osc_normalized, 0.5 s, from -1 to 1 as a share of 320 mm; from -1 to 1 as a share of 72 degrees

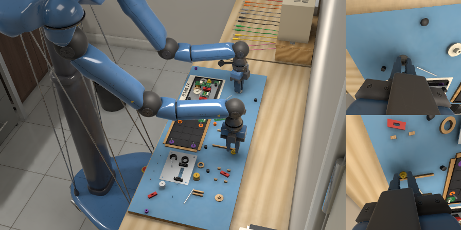R 613 -78 53, 0 0 -100, -100 -1 0, 24. L 559 308 36, 0 0 -100, -26 -97 0, 15. Base. Camera 821 -1246 1400, -26 67 -70, 95 30 -7

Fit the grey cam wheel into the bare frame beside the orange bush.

[0.000, 0.000, 0.000, 0.000, 0.000, 0.000, 0.48, -0.009, -0.009, 0.064, 0.000, 0.000, -0.063, 0.84, 0.000, 0.000, 0.000]
